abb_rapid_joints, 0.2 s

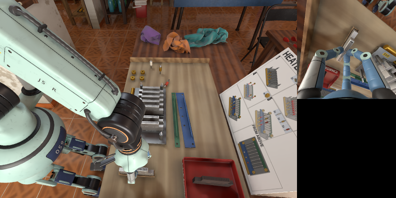R joints 14 16 108 -3 45 -101, 425 -124 80, 0 -8 -100, 1 100 -8, 6, tips 0 -17 146, 4 5 145, -7 5 144. Torso joints 217. Base. Camera 488 -250 566, -6 63 -77, 100 5 -3
MoveAbsJ [13.6,16.3,108.3,-2.6,44.5,-101.0], vmax, fine, tool0;
g_MoveTo 5.8;
Set_thumb [0.0,-16.6,146.4];
Set_index [4.3,5.3,145.3];
Set_middle [-7.4,5.4,144.0];
Set_torso [217.5];
Set_base [0.0,0.0,0.0];

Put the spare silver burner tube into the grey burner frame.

g_MoveTo 0.0;
Set_thumb [0.0,-2.9,139.9];
Set_index [-8.9,-5.4,135.5];
Set_middle [3.7,-1.5,137.4];
Set_base [0.0,0.1,0.0];
